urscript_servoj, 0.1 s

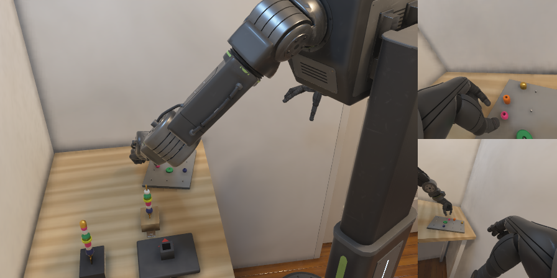R joints -46 14 4 131 60 -38 -32, 280 -142 206, 19 47 -86, 91 25 34, 81, tips 13 -10 103, 18 89 104, 3 90 105, -11 90 102, -24 88 86. L joints 22 39 -53 66 39 -16 49, 525 255 50, 8 -40 -91, -98 -19 0, 14, tips 12 -21 105, 13 -58 105, 6 -36 62, -8 -34 55, -18 -33 50. Torso joints 902. Base. Camera -451 785 882, 65 -51 -57, -62 -78 -1
servoj([-0.8039, 0.2396, 0.0694, 2.2850, 1.0556, -0.6571, -0.5546]) # right
rq_move(0) # right
set_thumb([0.013, -0.010, 0.103]) # right
set_index([0.018, 0.089, 0.104]) # right
set_middle([0.003, 0.090, 0.105]) # right
set_ring([-0.011, 0.090, 0.102]) # right
set_little([-0.024, 0.088, 0.086]) # right
servoj([0.3882, 0.6742, -0.9314, 1.1433, 0.6768, -0.2810, 0.8627]) # left
rq_move(212) # left
set_thumb([0.012, -0.021, 0.105]) # left
set_index([0.013, -0.058, 0.105]) # left
set_middle([0.006, -0.036, 0.062]) # left
set_ring([-0.008, -0.034, 0.055]) # left
set_little([-0.018, -0.033, 0.050]) # left
set_torso([0.902])
set_base([0.000, 0.000, 0.0000])

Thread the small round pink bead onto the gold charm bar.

servoj([-0.8034, 0.2394, 0.0698, 2.2850, 1.0549, -0.6583, -0.5531]) # right
servoj([0.3927, 0.6031, -0.9275, 1.0664, 0.6439, -0.2595, 0.8568]) # left
set_index([0.012, -0.058, 0.105]) # left
set_middle([0.006, -0.037, 0.062]) # left
set_little([-0.018, -0.033, 0.049]) # left
set_base([0.000, 0.000, -0.0001])
